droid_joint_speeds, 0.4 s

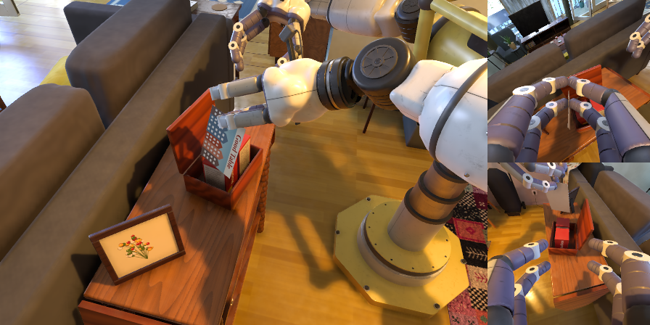R joints 54 68 -19 139 -95 74 -75, 609 -304 250, 61 51 -60, 70 -70 12, 92, tips 29 -59 235, 29 59 234, -29 59 235, -29 -59 235. L joints 125 31 -104 112 -108 35 -58, 762 -80 316, 57 -65 -50, -82 -47 -31, 0, tips 29 9 235, 29 -13 235, -29 -11 234, -29 12 234. Torso joints 336. Camera 918 483 759, -22 -64 -73, -95 32 0

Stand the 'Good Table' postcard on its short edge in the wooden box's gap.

[0.00, -0.01, -0.01, 0.00, -0.01, 0.00, 0.00, 0.54, 0.000, 0.000, 0.000, 0.000, 0.000, 0.000, 0.000, 0.000, 0.000, 0.000, 0.000, 0.000, -0.01, -0.39, 0.12, -0.34, 0.37, 0.34, 0.62, 1.00, 0.000, 0.000, 0.000, 0.000, 0.000, 0.000, 0.000, 0.000, 0.000, 0.000, 0.000, 0.000, 0.002]
